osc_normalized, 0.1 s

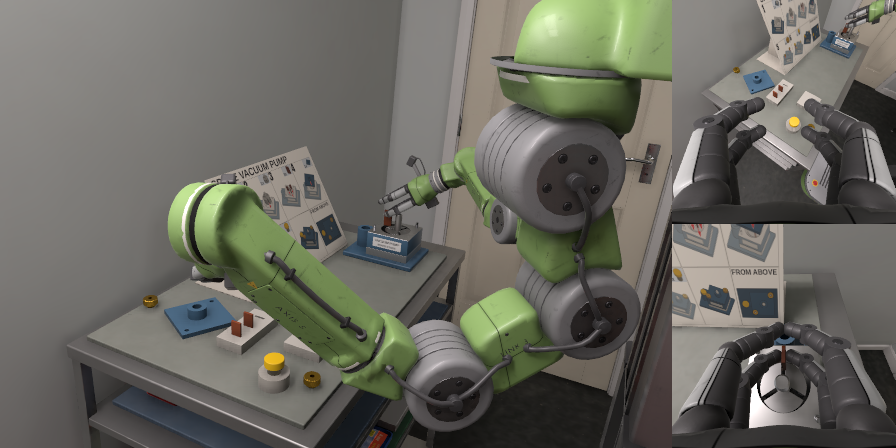R 531 -560 151, 82 3 -58, 3 -100 -1, 0, tips 19 -6 146, 18 7 146, -18 8 146, -18 -10 146. L 457 201 301, 43 -71 -56, -84 -54 5, 43, tips 18 30 146, 18 -30 147, -18 -30 147, -18 30 147. Base. Camera 25 784 644, 41 -84 -36, -89 -46 5

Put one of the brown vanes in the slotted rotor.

[-0.003, 0.001, -0.003, -0.009, -0.002, 0.007, 1.00, 0.000, 0.000, 0.000, 0.000, 0.000, 0.000, 0.000, 0.000, 0.000, 0.000, 0.000, 0.000, 0.000, 0.000, 0.000, 0.000, 0.000, 0.000, 0.31, 0.000, 0.000, 0.000, 0.000, 0.000, 0.000, 0.000, 0.000, 0.000, 0.000, 0.000, 0.000, 0.000, 0.000, 0.000]
